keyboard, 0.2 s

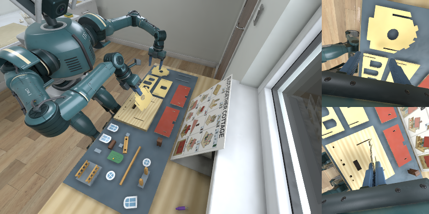R -85 513 526, 41 91 8, 77 -30 -56, 3. L -13 592 887, -14 99 -9, 90 9 -42, 69. Base. Camera 679, 4 76 65, 100 -5 0

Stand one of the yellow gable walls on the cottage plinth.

R> a3 s19 i2 e16 j7 x3 L> d5 f14 w29 i3 q2 l5
